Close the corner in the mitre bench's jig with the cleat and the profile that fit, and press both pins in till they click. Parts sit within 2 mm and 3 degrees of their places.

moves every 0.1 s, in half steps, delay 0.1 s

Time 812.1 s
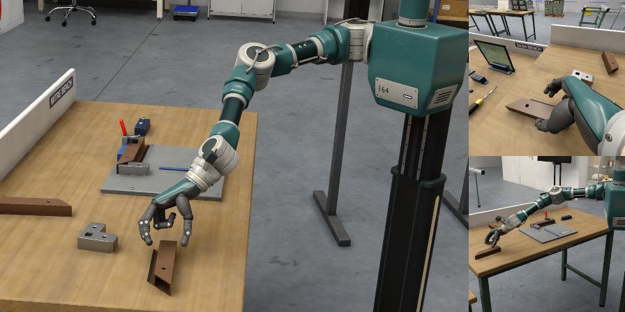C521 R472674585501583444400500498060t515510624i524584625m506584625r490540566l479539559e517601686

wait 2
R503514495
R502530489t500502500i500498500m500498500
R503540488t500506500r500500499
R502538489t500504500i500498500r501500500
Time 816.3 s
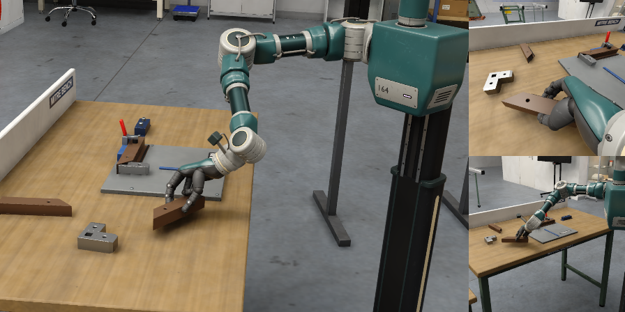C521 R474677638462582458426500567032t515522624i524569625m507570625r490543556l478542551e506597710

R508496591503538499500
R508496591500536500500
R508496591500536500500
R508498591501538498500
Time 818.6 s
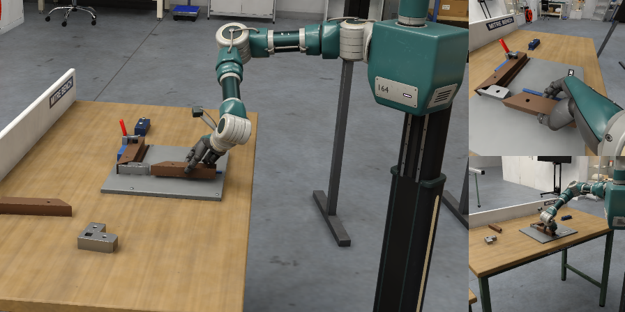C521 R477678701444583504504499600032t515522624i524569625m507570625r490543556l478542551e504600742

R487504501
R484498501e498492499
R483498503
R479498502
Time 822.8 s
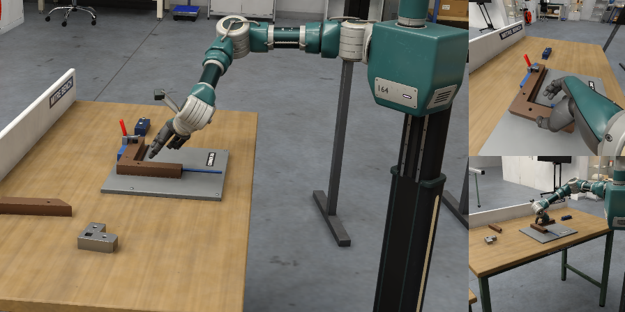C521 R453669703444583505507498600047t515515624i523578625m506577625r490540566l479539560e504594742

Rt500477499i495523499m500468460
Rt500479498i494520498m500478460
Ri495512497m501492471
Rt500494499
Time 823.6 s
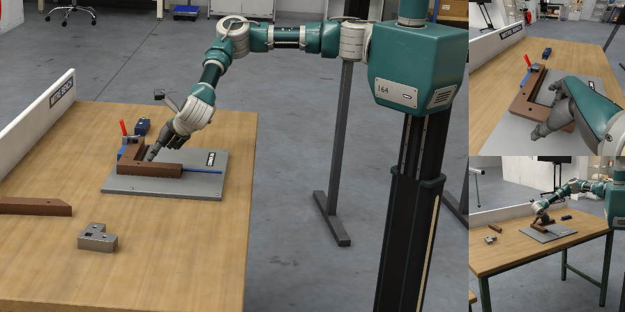C521 R453669703444583505507498600070t515488623i515602625m506544575r490540566l479539560e504594742

R499444516501490496500t500502501i500501500
R494442537502480487500
R488452553501474481500t500507502i500497501
R486468559502472480500t500515503i500488503m500500498r500501498l500500498
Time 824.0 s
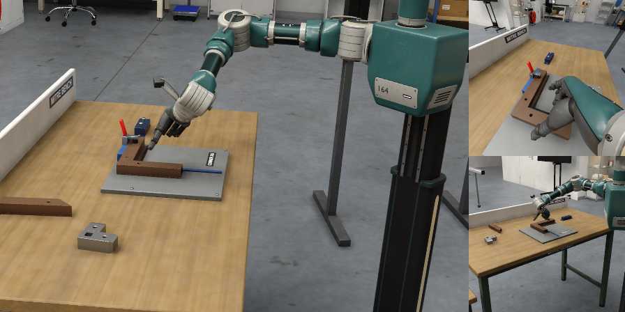C521 R451658708449586501497497600069t515490624i515603625m506543574r490540566l479539560e506588754

R486482559504470481500t500504501i500496501m499500500r500501500l500500501
R486490556505468479500t500506501i500492501m500500499r500500499l500500499
R487494554506470480500t500495499i500504499m500500501r500500501l500500501
R487496554506470480500t500498500i500501500
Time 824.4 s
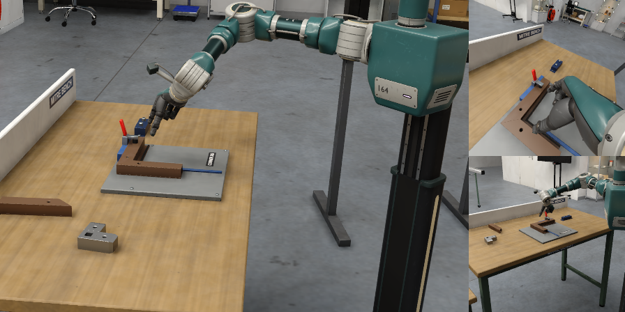C521 R449656718462592494478498598057t515498626i515595626m506543573r490540566l479539559e510587765

R486496556508470481500t500507501i500493501m500500499r500500499l500500499
R486496556508470481500t500498499i500500499m500500501r499500500l500500501
R488498557510470482500t500503499i500500499
R487498554511470484500t500497498i500503498m500500501r500500501l500500501
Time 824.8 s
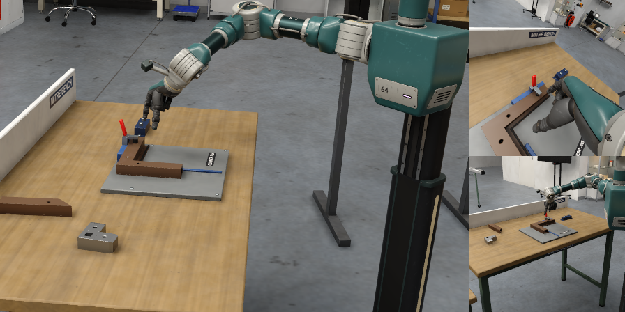C521 R446656730478597492457498590051t515501626i515591627m506544573r490540565l479539559e515588775

R487498554514470483500t500505499i500498499
R487496554514470483500t500503500i500496500
R487496554513470485500t500504500i500494500
R490498554515470486500t500504500i500494500
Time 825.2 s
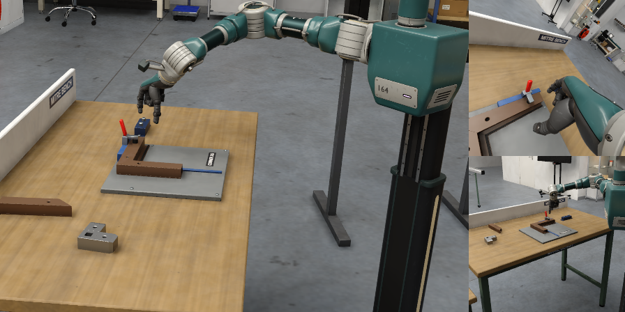C521 R443656741492600497439497579051t515502625i515592625m506544574r490540566l478539560e519588781

R490498554516470487500i500495500
R488498553516470487500t500504500i500495500
R488498553518470488500t500504500i500494500
R488500553520470489500t500504500
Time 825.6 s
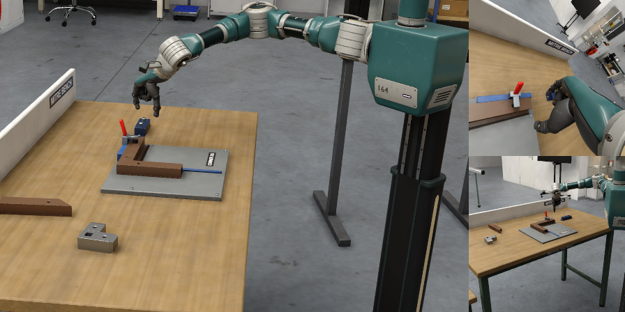C521 R441655753503600507423497563044t515506625i515586625m506544574r490540566l478539560e523589785

R491500552520470489500t500503500i500495500
R491498552520470489500t500503500
R491498552520470492500t500508500i500495500
R491500552521470495500t500504500
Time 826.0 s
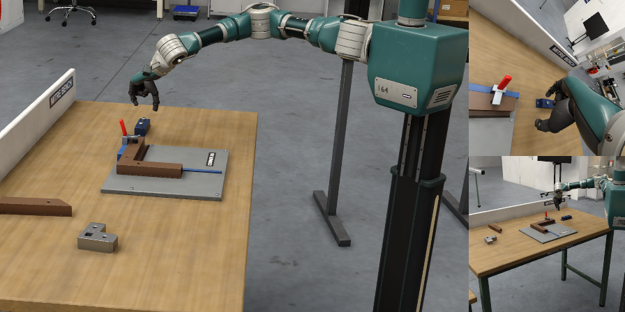C521 R438656764508597522411497545037t515510625i515580625m506544574r490540566l478539560e525590788

R491500552521470495500t500504500i499495500
R491500552522470496500t500503500
R493502553522470496500t500504500i500495500
R494506552521470498500t500504500
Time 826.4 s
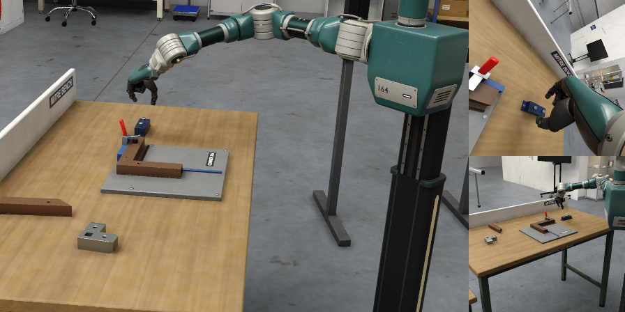C521 R435656776506592538403497524029t515515625i515575625m506543574r490540566l478539560e528591791

R494516552523470499500t500505500i500495500
R494530552522472500500t500505500
R494546540516478501500t500505500
R499560523509488501500t500502500i500497500
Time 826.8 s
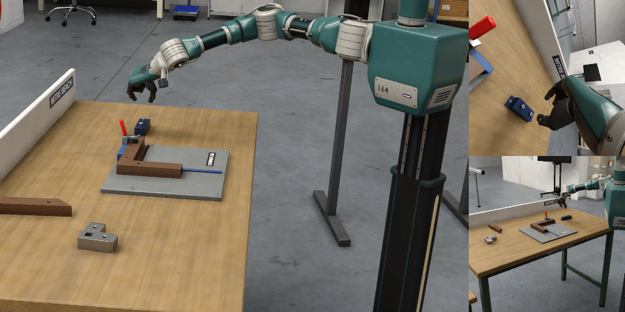C521 R433659787498585552400497502021t515521625i515570625m506543574r490540566l478539560e531592794

R501560506t500509498i501490498m500500498r500500498l501500498
R503550499t500502500i500498500m500501500r500500499l501500500
R504532498i500502500m500500501r500500501
R506514499m500500501r500500501l500500501
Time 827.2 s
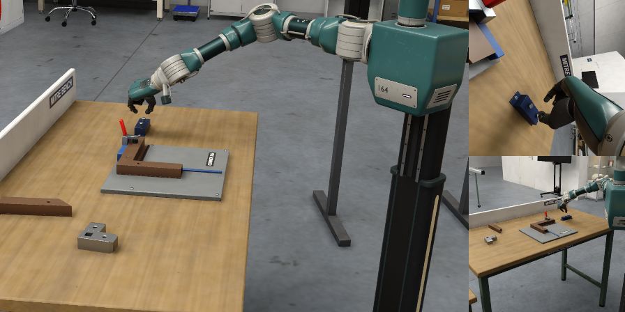C521 R432671791495583556400497496011t515527624i516563625m506543573r490540565l479539559e528592792

hold
hold
R503498499
hold
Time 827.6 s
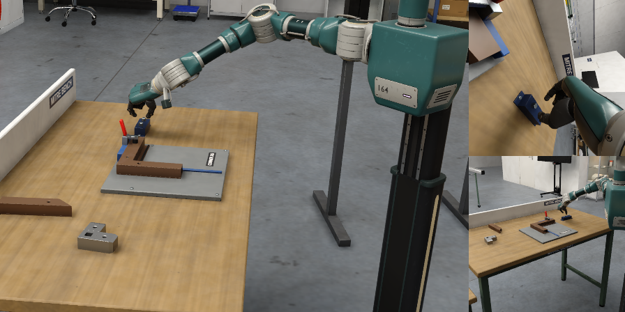C521 R432673791495583555400496496016t515525625i515568625m506544574r490540566l479539560e528592791

hold
hold
R502516504t500501500i499499500
R503532507t500504500i499498500
R501534506i500499500
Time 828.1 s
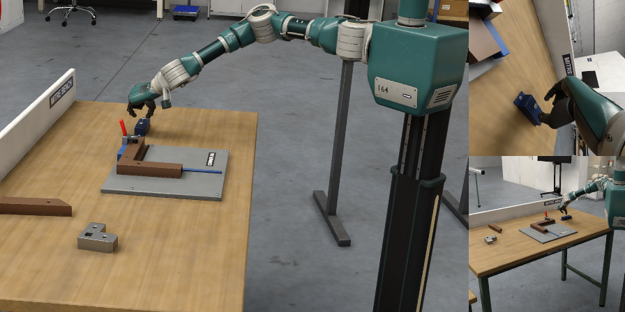C521 R432675791495583555400496496015t515526625i515568625m506544574r490540566l479539560e526593789

R502526501t501510498i501492498m500500499r500500498l500500499
R504512501500500500500t500502500i500499500m500500501r499500500l501500500
Rt501507498i501493499m500500499r500500499l500500499
R503498499t501505498i501496499m500500497r500500498l500501498
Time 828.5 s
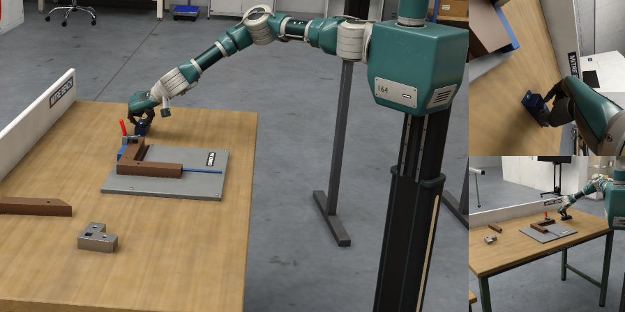C521 R432680792495583556400497496008t515531624i516564624m506543574r490540565l479539559e525593788

Rt501507498i501494498r500500497l500500497
Ri500496499m500500497r500500497l501500497
Rt500508498i500496499m500500497r500500497l501501498
Rt500509497i500496499m500500497l500501498
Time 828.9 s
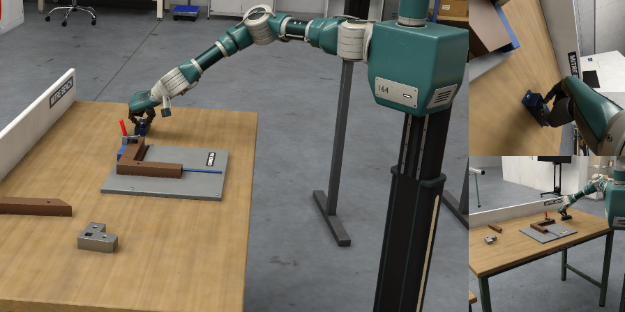C521 R432680792495583555400497496005t515532624i516559623m506543571r490540563l479539557e525593788

Rt501511497i501495499m500500497r500501498
Rt501512497r500501498l500501498
Rt501513496i501494498m500501498
Rt501514496i501493497m500501498r500501498
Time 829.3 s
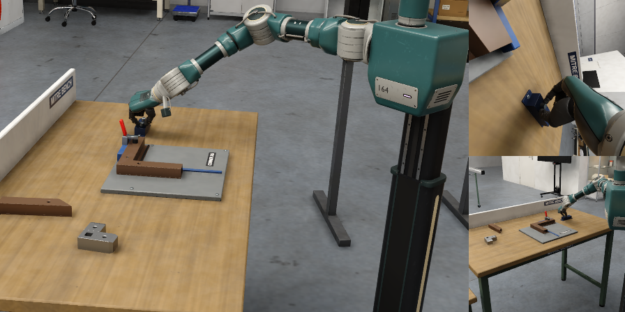C521 R432680792495583555400497497004t515532624i516558624m506544567r490541560l478540554e525593788

R501496498t501515495i501492497l500500499
R501490498t501516495i501491497m500500498r500501498l500500499
R501478498500498500500t502517494i502490496l500500498
R501462498t502519494i502487496m500500498r500501498
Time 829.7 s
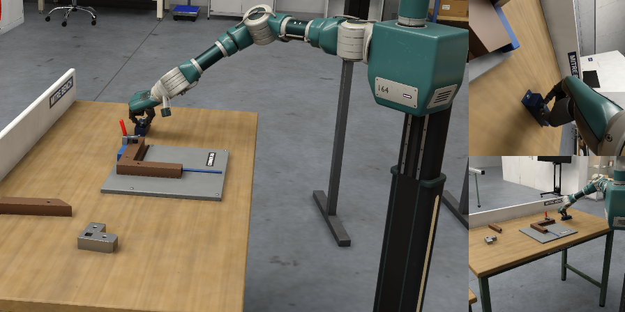C521 R432680792496583555400497497004t515532624i516558623m507545565r490542558l478541553e525593788

R504446501t502514496i502489496l500501499
R504430501t502507498i501494498m500501498l500501499
R503410495t501504499i501495498
R503398485
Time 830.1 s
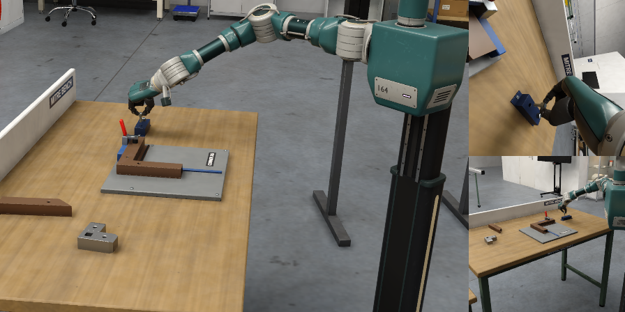C521 R432670792495583555400497496002t515535623i516559624m507545563r490543556l478542551e529592792

R504404459t501506498i500494498
R503422432t502508498i501492498
R502452405501500498500t502510497i502490497
R503478390t502512496i502488496
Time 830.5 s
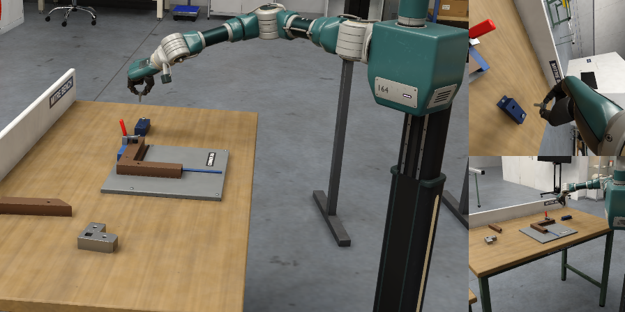C521 R432651784495583555400497496003t515534623i516559624m507545562r490543556l478542551e531591794

R504494384t501506498i501494498r499501499
R504498384501502498500t501505499i500495499
R506498385i500495498
R506498385499500497500t501506499i501494498
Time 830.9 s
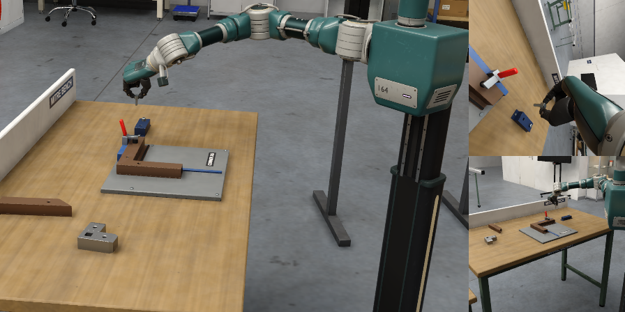C521 R432648761496583556400498496003t515534624i516559624m507545562r490543556l478542551e523590785

R506498385i501493498
R504500384
R506502385501500498500
R505504390t501508498
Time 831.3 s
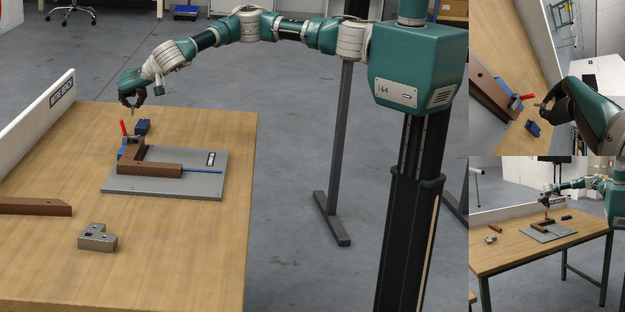C521 R432649737497583556400499496003t515534624i516559624m507545562r490543556l478542551e513590771

R505516404
R506530421498500499500
R505544450
R504550473
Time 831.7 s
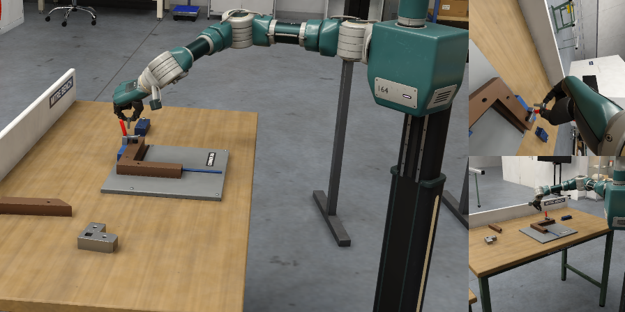C521 R432652717498583556400500496003t515534624i516559625m507545562r490543556l478542551e507591756

R504554491e492494470
R504550498
R503540499t501508498i501491497
R504538501t501507498i501492497
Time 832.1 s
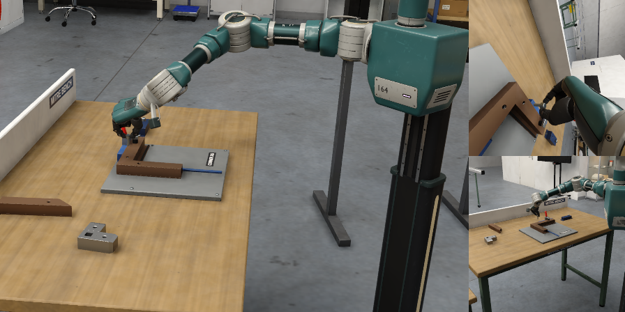C521 R433664713498583556400500496003t515534624i516559625m507545562r490543556l478542551e505593749

R503522499
R503508499i501493498
hold
R504498501
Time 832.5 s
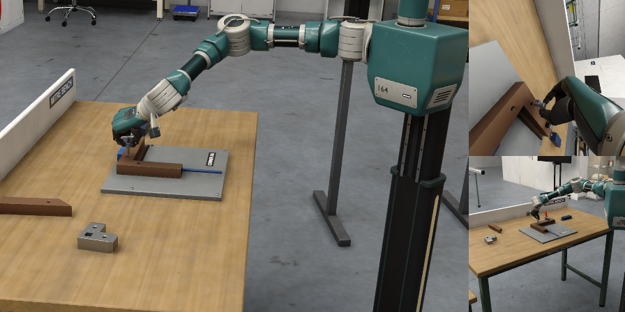C521 R432669713498583556400500496003t515534624i516559624m507545562r490543556l478542551e505594748

hold
hold
hold
R501502498501500498500
R498508499502500497500
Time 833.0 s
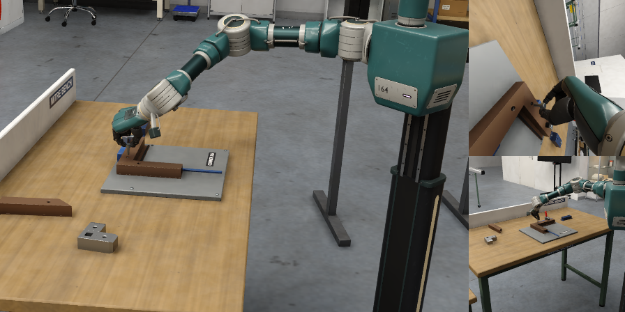C521 R433669713498583556400500496003t515534624i516559625m507545562r490543556l478542551e505594749

R499510497
R503508499
R504506501502500501500
R504504501
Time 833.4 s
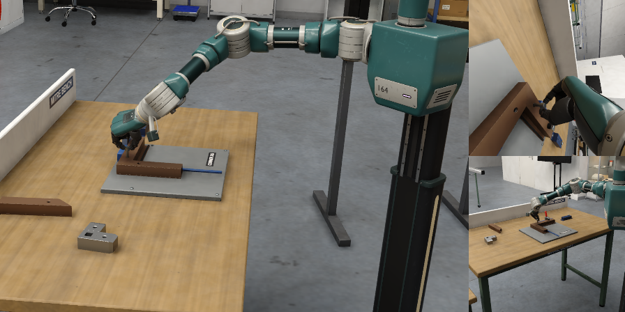C521 R432671713499583557400502496003t515534624i516559625m507545562r490543556l478542551e505595747

hold
R503500499
hold
hold
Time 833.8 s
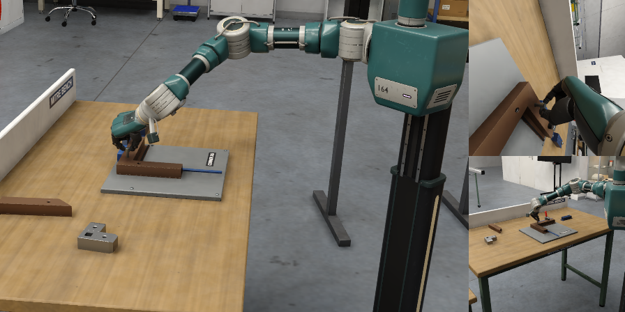C521 R432672713499582557400501496003t515534624i516559625m507545562r490543556l478542551e505596746

hold
R503500499
R503502499t500505499i501494498
Rt500502500i500498500
Rt500499500i500501500
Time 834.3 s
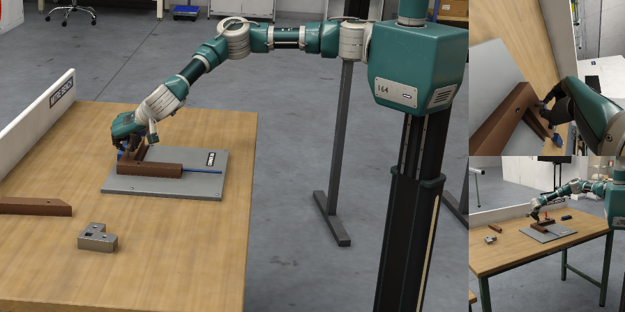C521 R432672713499582557400501496003t515534624i516559625m507545562r490543556l478542551e505596746

Rt501499500i500502500
Rt501498500i500502500
Rt501498500i500502500
Rt500497500i499502500
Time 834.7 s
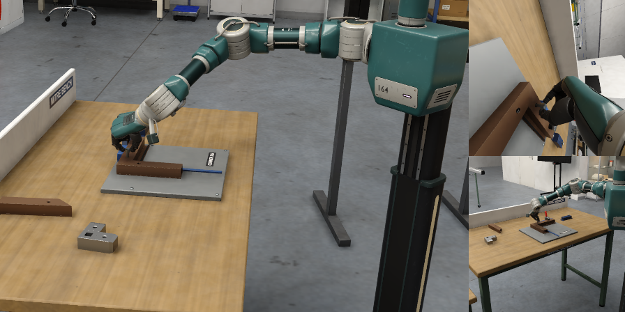C521 R432672713499582557400501496006t515532625i516561625m507545562r490543556l478542551e505596746

Rt500497500i500502500m500499504r500498504l501498503
Ri500502501m500500505r500499503l500499503
Ri500502501m500499506r500498507l501498506
R504494501t500499500m500497505r500500504l500499503
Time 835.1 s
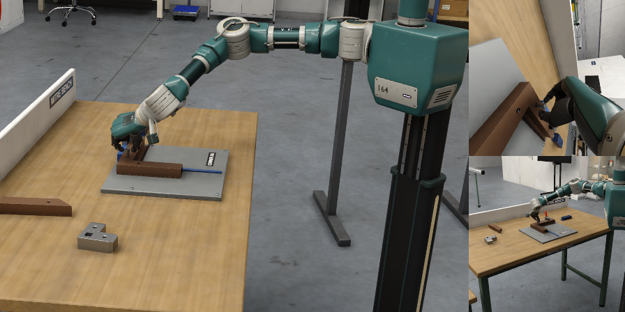C521 R432672713499582557400501496011t515529625i516564625m507545566r490542559l478541553e505596746

R504480501m500498505r500500504
R510468500i500501500m500499504r500500502l500500502
R523478499r500500502
R532498500497500501500m500500502r500500502
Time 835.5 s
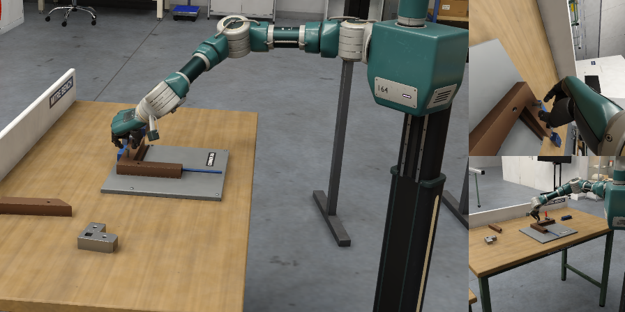C521 R432669713499582557400501496010t515528625i515565626m507542571r490542563l478540556e505594747

R524514500m499501502l501500502
R512520501r500499501
R506526499
R503530499i500498499r500499501
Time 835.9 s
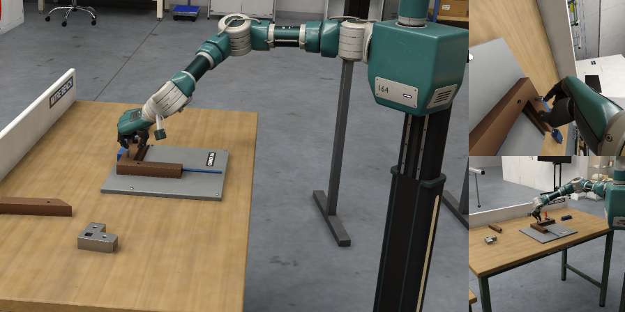C521 R436671713498583556400500496012t515528625i515567626m506543574r490541565l479540559e505595749

R504530501501500498500
R506534502
R504526501
hold
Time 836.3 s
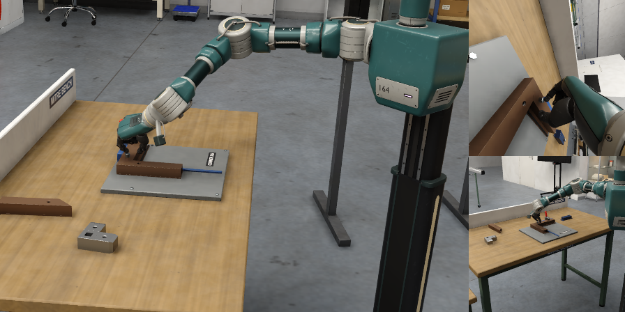C521 R436673713497583556400499497011t515528625i515566625m506543574r490540566l479540559e505596748

R506524502
Ri500498501
hold
hold
R506506502
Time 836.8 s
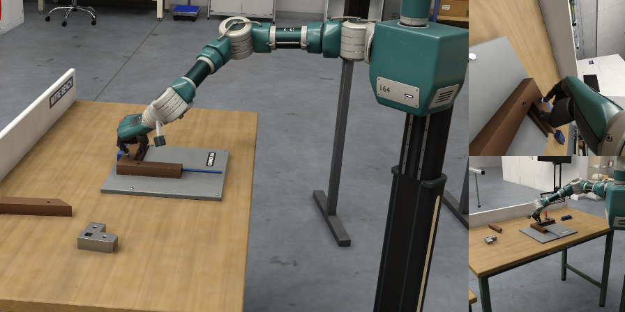C521 R436673713497583556400498497011t515528625i515565625m506543574r490540566l479540559e505596748

R506484502
R505452503
R507420507i500499500
R508406527i500501500
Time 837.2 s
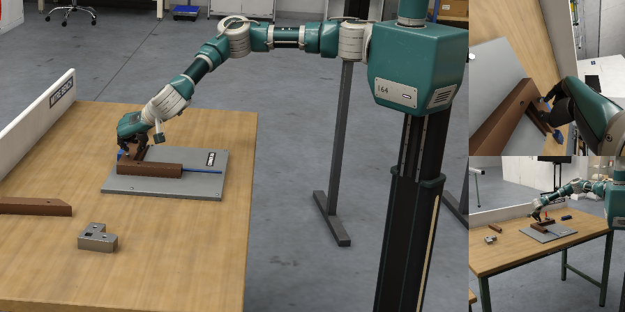C521 R436668713499583556400501496011t515528625i515564626m506543574r490540566l479540559e506593752

R504412554500500500500t500499500i500502500
R498440581
R495470599
R497490607501500503500
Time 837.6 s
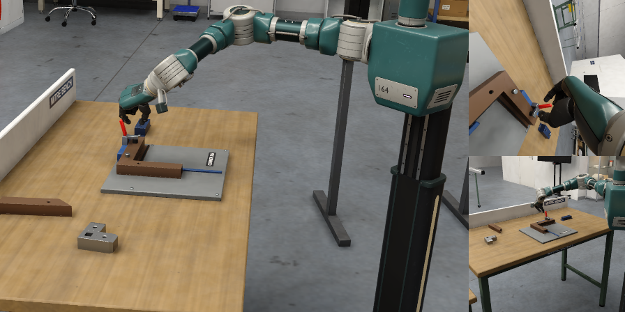C521 R436653723498583556400501496012t515528625i515565626m506544574r490540566l479540559e509589762

R497494610i500501500
R500496609
R497496610t500499500
R498498608501500503500i500501500
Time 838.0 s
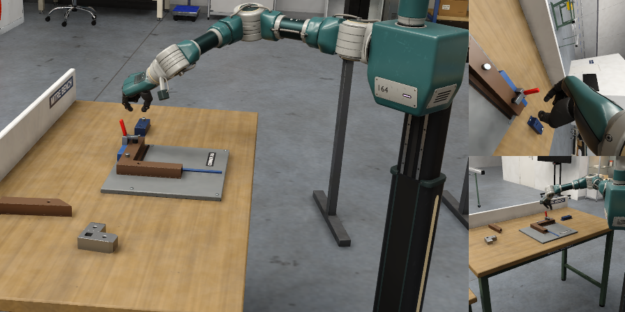C521 R435652746498583556400500496013t515527624i515566626m506544574r490540566l479540559e517589778

R499500611i500502500
R499498611t500499500
R497498610499500502500t500499500
R498498608
